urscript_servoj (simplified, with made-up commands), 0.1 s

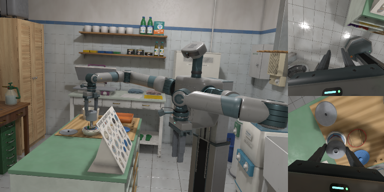R joints 101 71 -101 94 -86 89 84, 565 -531 166, 0 0 -100, -87 -49 0, 79. L joints 108 75 -100 129 -82 93 -136, 437 393 200, 0 0 -100, -17 -99 0, 44. Torso joints 734. Base. Camera 1033 1199 640, -45 -87 -18, -89 45 5
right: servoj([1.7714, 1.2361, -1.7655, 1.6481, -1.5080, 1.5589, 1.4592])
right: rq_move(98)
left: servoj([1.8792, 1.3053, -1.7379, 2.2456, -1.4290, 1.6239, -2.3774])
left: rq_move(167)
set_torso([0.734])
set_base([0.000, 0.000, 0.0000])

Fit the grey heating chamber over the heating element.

right: servoj([1.7517, 1.2370, -1.7716, 1.6484, -1.5159, 1.5355, 1.4588])
right: rq_move(116)
left: servoj([1.8792, 1.3046, -1.7381, 2.2447, -1.4289, 1.6238, -2.3775])
set_base([0.000, 0.000, 0.0001])
